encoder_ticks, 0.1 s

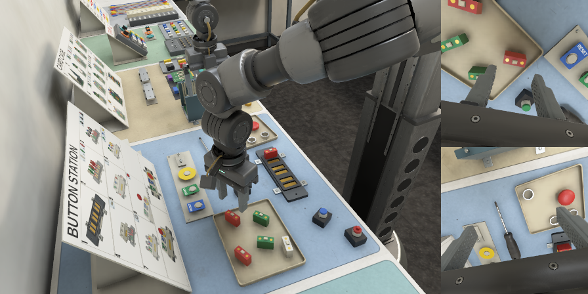R joints 105 24 -126 114 -58 1 -90, 468 -196 171, 0 0 -100, -100 7 0, 110. L joints 90 15 -122 82 -58 4 5, 555 163 77, 0 0 -100, 43 -90 0, 50. Torso joints 868. Base. Camera 723 616 617, -25 -74 -62, -92 37 -8
3248,2318,616,3348,1392,2064,1028,110,3069,2215,655,2986,1393,2093,2100,50,868,0,0,2048

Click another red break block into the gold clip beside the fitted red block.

3248,2318,616,3349,1392,2064,1029,110,3056,2211,650,2957,1400,2098,2088,50,868,0,0,2048
